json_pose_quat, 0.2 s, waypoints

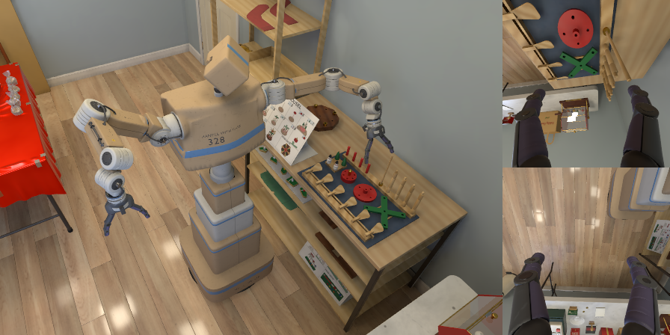R 287 -520 345, 0 0 -100, 0 100 0, 126, tips 0 -74 146, 0 74 147. L 439 602 262, 51 0 -86, 9 99 5, 126, tips 0 75 146, 0 -74 147. Base. Camera 1149 -550 1417, -59 37 -72, 52 85 2
{"right": {"position": [0.287, -0.520, 0.345], "rotation": [0.001, 0.000, -1.000, -0.001], "gripper": 0.126, "thumb": [0.000, -0.074, 0.146], "index": [0.000, 0.074, 0.147]}, "left": {"position": [0.439, 0.602, 0.262], "rotation": [0.265, 0.050, 0.963, 0.012], "gripper": 0.126, "thumb": [0.000, 0.075, 0.146], "index": [0.000, -0.074, 0.147]}, "base": [0.000, 0.000, 0.000]}

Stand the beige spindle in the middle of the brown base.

{"right": {"position": [0.287, -0.520, 0.346]}, "left": {"position": [0.407, 0.654, 0.261], "rotation": [0.271, -0.087, 0.958, 0.030]}}
